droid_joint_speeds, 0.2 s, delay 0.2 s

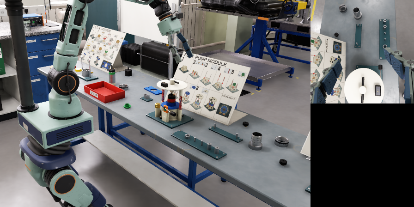R joints 10 11 4 92 -33 67 -103, 521 -204 337, 15 -52 -84, -96 -28 0, 99. Torso joints 348. Base. Camera -539 -1216 725, 61 69 -39, 76 -65 2

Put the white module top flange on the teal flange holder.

[-0.28, 0.11, 0.10, 0.25, -0.15, -0.06, 0.60, 0.59, 0.000, 0.000, 0.000, 0.00]
